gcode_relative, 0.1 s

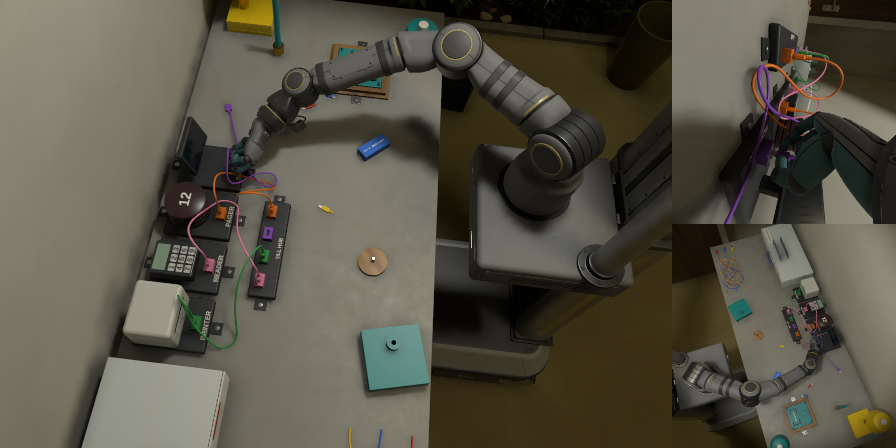R 693 10 41, 78 11 -62, -2 99 15, 1, tips 12 29 91, 16 48 92, 5 38 53. Base. Camera 437 622 1047, 2 -44 -90, -99 -12 4

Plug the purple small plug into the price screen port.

G91 G1 X0.0 Y0.5 Z0.5 A0.0 B0.0 C0.0 S0.0
M100 (thumb) -0.2 -1.8 1.5
M100 (index) 0.1 1.0 1.2
